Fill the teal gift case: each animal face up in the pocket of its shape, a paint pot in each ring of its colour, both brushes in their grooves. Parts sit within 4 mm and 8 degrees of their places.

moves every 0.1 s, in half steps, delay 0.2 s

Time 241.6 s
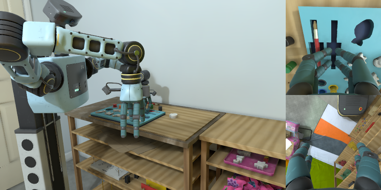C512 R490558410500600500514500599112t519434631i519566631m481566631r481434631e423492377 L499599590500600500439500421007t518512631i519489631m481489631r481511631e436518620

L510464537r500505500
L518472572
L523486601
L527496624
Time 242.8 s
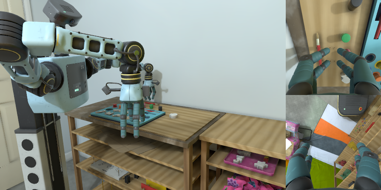C512 R490558410500600500514500599112t519434631i519566631m481566631r481434631e423492377 L509593648500600499438499421017t518517631i519484631m481484631r481517631e439525620

L508516532
L503510510
L502506501
hold
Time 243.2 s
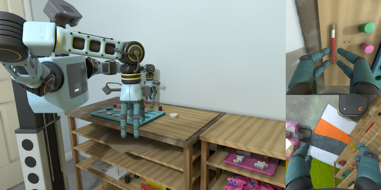C512 R490558410500600500514500599112t519434631i519566631m481566631r481434631e423492377 L510596655500600500438500421017t518517631i519484631m481484631r481517631e444533618

hold
hold
L501514496
L501528496
L501540496
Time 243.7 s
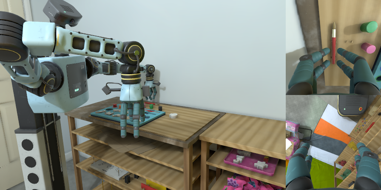C512 R490558410500600500514500599112t519434631i519566631m481566631r481434631e423492377 L510597655500600500438500421017t518517631i519484631m481484631r481517631e444533618

L501546496
L501538496
L501528496t500495500i500505500m500505500r500495500
L501516496t500497499i500504499m500505499r500495499
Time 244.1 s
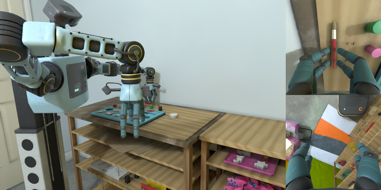C512 R490558410500600500514500599112t519434631i519566631m481566631r481434631e423492377 L510603655500600500438500421017t518517631i519484631m481484631r481517631e445536617

Lt500496500i500504500m500504500r500496500
L501506498t500497499i500504499m500505499r500496499
L501506498t500494498i500507497m500508497r500492497
hold
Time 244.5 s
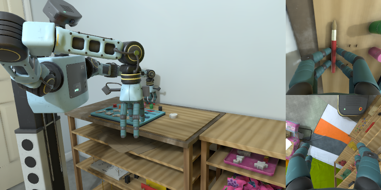C512 R490558410500600500514500599112t519434631i519566631m481566631r481434631e423492377 L510605655500600500438500421010t518514631i519487631m481487631r481513631e446537617

Li500507497m500508497r500492497
hold
L501504496
L501494496
L500478494
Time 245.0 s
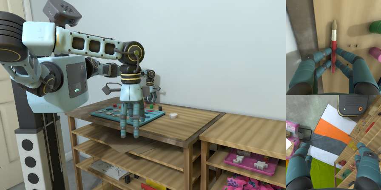C512 R490558410500600500514500599112t519434631i519566631m481566631r481434631e423492377 L510606655500600500438500421008t518512630i519488630m481488631r481512630e446537617

L498452487
L495432471
L491440440t500497499i500504499m500505498
L486464406r500497499
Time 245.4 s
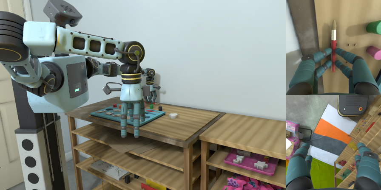C512 R490558411500600500514500599112t519434631i519566631m481566631r481434631e423492377 L510600654500600500438500421000t518509629i519492629m481492629r481508629e443532618

L481486377t500503502i500495503m500495502r500505502
L476498361
L472502353r500504502e469438498
L473504351m500498501e478458497
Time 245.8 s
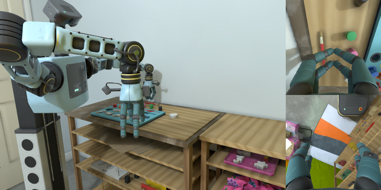C512 R490558410500600500514500599112t519434631i519566631m481566631r481434631e423492377 L507593634500600502438502421003t518510630i519491630m481491630r481509630e436516620

L475504363
L485504408
hold
hold
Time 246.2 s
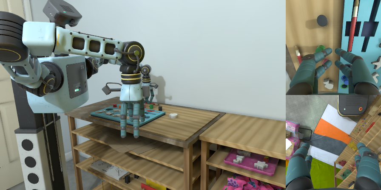C512 R490558410500600500514500599112t519434631i519566631m481566631r481434631e423492377 L502593611500600502438501421006t518511631i519489631m481489631r481511631e433511619

hold
L505500504500500500500t500505500i500495500m500495500r500505500
L507498515i500494500
L512496544i500495500
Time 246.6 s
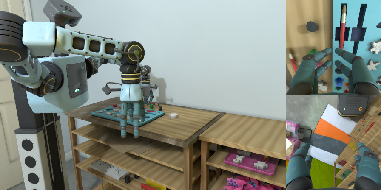C512 R490558410500600500514500599112t519434631i519566631m481566631r481434631e423492377 L502594610500600501439500421007t518512631i519488631m481488631r481512631e433511619

L517496574
L522498603
L527500619
L528504628
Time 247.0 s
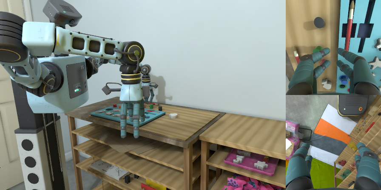C512 R490558410500600500514500599112t519434631i519566631m481566631r481434631e423492377 L504592622500600500439500421016t518516631i519484631m481484631r481516631e434512620

L530508629
L526514617
L519520598
L512520563
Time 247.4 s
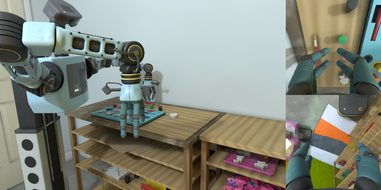C512 R490558410500600500514500599112t519434631i519566631m481566631r481434631e423492377 L508593644500600500438500421016t518516631i519483631m481484631r481516631e439525620

L508516532
L505510510
hold
hold
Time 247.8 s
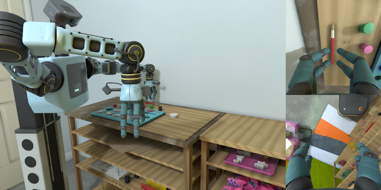C512 R490558410500600500514500599112t519434631i519566631m481566631r481434631e423493377 L510596655500600500438500421016t518516631i519483631m481484631r481516631e444533618

hold
L501514498
L501528498
L501542498
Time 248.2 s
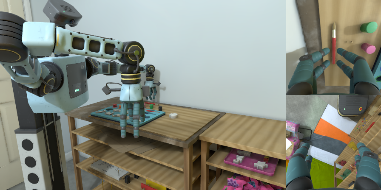C512 R490558410500600500514500599112t519434631i519566631m481566631r481434631e423492377 L510597655500600501439501421016t518516631i519483631m481484631r481516631e444534618

L501546496
L501538496
L499526496t500495500i500505500m500505500r500495500
L501516496t500497499i500505498m500505498r500495498
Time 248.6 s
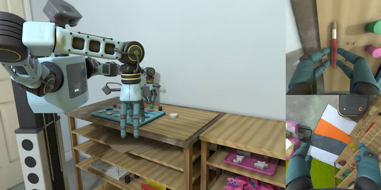C512 R490558410500600500514500599112t519434631i519566631m481566631r481434631e423492377 L510604655500600501439500421016t518516631i519483631m481484631r481516631e445537617

L501510496t500496500i500504500m500504500r500496500
Lt500497499i500504499m500504499r500496499
Lt500495498i500507497m500507497r500493497
Li500508497m500508497r500493497
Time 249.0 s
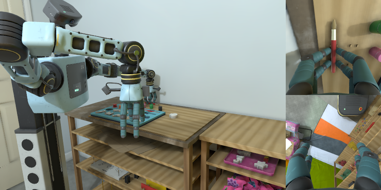C512 R490558410500600500514500599112t519434631i519566631m481566631r481434631e423492377 L510606655500600501438501421010t518513631i519487631m481487631r481513631e445538617

hold
Li500506498m500506498
L501502498
L501492498
L501478496
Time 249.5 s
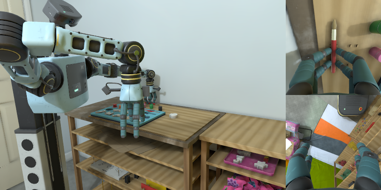C512 R490558410500600500514500599112t519434631i519566631m481566631r481434631e423492377 L510606655500600501438501421008t518512630i519488630m481488630r481512630e446538617

L501452485
L497434472
L490440442t500499500i500502499m500503499
L485462408t500505502i500495502m500496502r500505502
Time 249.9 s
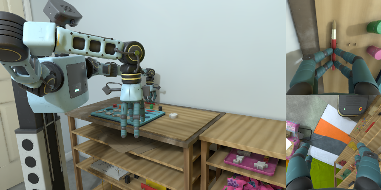C512 R490558410500600500514500599112t519434631i519566631m481566631r481434631e423492377 L510600654500600501439501421000t518509629i519493629m481493629r481507628e443533618

L479486376t500502501i500500501m500500501r500501501
L474498360t500499500i500503499m500504499r500497499
R503504497 L472504353
L471504350i500504498
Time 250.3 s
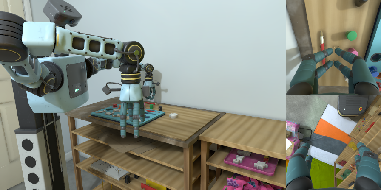C512 R490558410500600500514500599112t519434631i519566631m481566631r481434631e423492377 L507593634501600502438502421002t518511630i519492629m481492630r481508629e436515620

L473504351t500502502i500494503m500495502r500504503e484472497
L474504354i500494503
L482506386r500504502
L493506434
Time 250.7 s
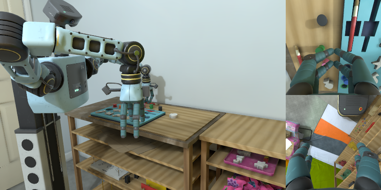C512 R490558410500600500514500599112t519434631i519566631m481566631r481434631e423492377 L502593611500600502439502421001t518510630i519493629m481492630r481509630e434509619

hold
hold
hold
L505500504500500500500t500505500i500495500m500495500r500505500
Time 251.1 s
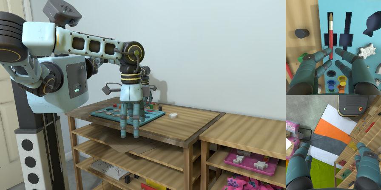C512 R490558410500600500514500599112t519434631i519566631m481566631r481434631e423492377 L500594600500600501439501421006t518511632i519489631m481489631r481512631e434510619

L507498515
L511496542i500495500m500495500
L516494569
L522496596
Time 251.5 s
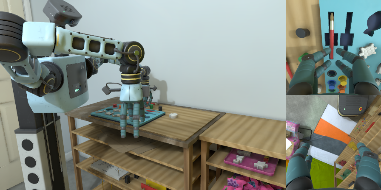C512 R490558410500600500514500599112t519434631i519566631m481566631r481434631e423492377 L501593604500600501439501421015t518516632i519485631m481485631r481516631e434509619

L527498613
L528502622
L527502624
L529504624
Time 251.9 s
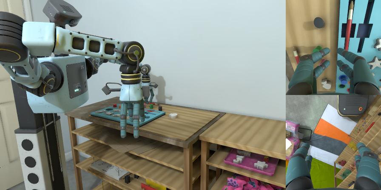C512 R490558410500600500514500599112t519434631i519566631m481566631r481434631e423492377 L505592624500600500439500421017t518516632i519483631m481483631r481516631e434511619

L528506622503502499500
L524516610
L519522593
L513522561
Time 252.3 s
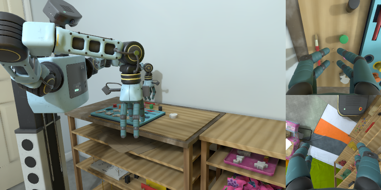C512 R490558410500600500514500599112t519434631i519566631m481566631r481434631e423493377 L509593647501600500438500422017t518516632i519483631m481483631r481517631e439524620

L509518530
L506510508503500503500
R501504496 L503504499
L501502496502500501500
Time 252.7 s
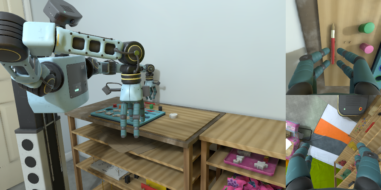C512 R490558410500600500514500599112t519434631i519566631m481566631r481434631e423493377 L510596655500600500438500422017t518516632i519483631m481483631r481517631e444534618

L501502496
hold
L501504496
L501514496
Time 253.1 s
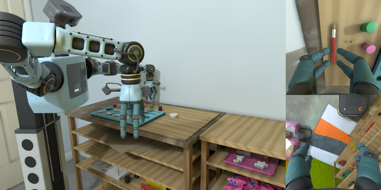C512 R490559410500600500514500599112t519434631i519566631m481566631r481434631e422493377 L510596655500600501438501422017t518516632i519483631m481483631r481517631e444534618

L501528498
L501540498
L501546496
L501538496
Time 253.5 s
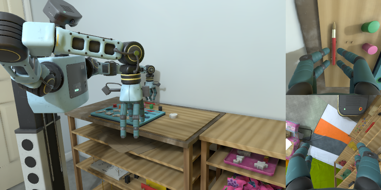C512 R490559410500600500514500599112t519434631i519566631m481566631r481434631e422493377 L510599655500600501438501422017t518516632i519483631m481483631r481517631e444536617

L501528496t500495500i500505500m500505500r500495500
L501516496t500496498i500506498m500505498r500495498
Lt500496500i500505500m500505500r500496500
L501506498t500496499i500504499m500504499r500496499
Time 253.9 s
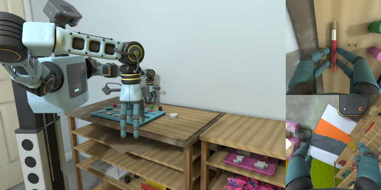C512 R490559410500600500514500599112t519434631i519566631m481566631r481434631e422493377 L510605655500600501438501422012t518514631i519486631m481486631r481514631e445538617

Lt500494498i500507497m500507497r500493497
Lm500507497
Lr500493497
hold
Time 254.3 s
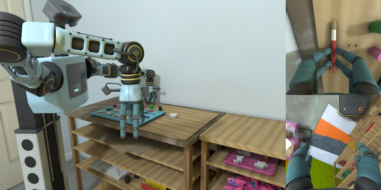C512 R490559410500600500514500599112t519434631i519566631m481566631r481434631e423492377 L510606655500600501438501422008t518512631i519488630m481488630r481512630e445538617

L501502496i500506498
L501492496
L501478496
L498452487
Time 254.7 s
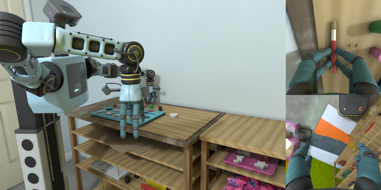C512 R490559410500600500514500599112t519434631i519566631m481566631r481434631e423492377 L510606655500600501438501422007t518512630i519488630m481488630r481512630e445538617

L497434472
L491442440t500498500
L486464406t500504502i500496502m500496502r500505502
L479486376t500501501i500501501m500501501r500500501
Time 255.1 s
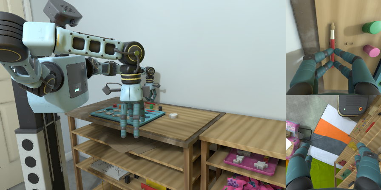C512 R490559410500600500514500599112t519434631i519566631m481566631r481434631e422493377 L510595651501600502438502422000t518508629i519493629m481493629r481507628e441529619

L474498360497498501500t500503501i500496502m500496502r500504502
L472502353t500502501r500503502
L473504351
L473504351
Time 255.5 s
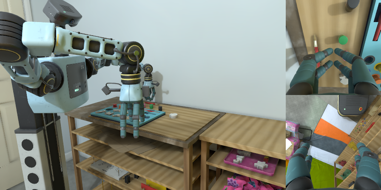C512 R490559410500600500514500599112t519434631i519566631m481566631r481434631e423492377 L505593628501600503438503421004t518511631i519491630m481490630r481510630e436510619

L474504354
L477508363e497502501
L486508398
L496508444496500501500
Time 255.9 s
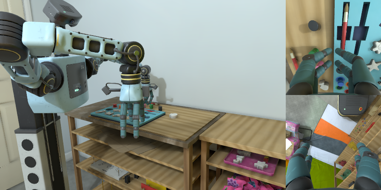C512 R490559410500600500514500599112t519434631i519566631m481566631r481434631e423492377 L501594605501600502438502421006t518512631i519489631m481489631r481512631e435507618

hold
hold
hold
L505500504t500505500i500494501m500495501r500505500
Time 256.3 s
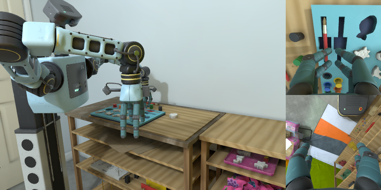C512 R490559410500600500514500599112t519434631i519566631m481566631r481434631e423492377 L500594595500600501439501421006t518512631i519489631m481489631r481512631e436509619

L507496515
L514494545i500495500
L518492576m500498500
L525494606
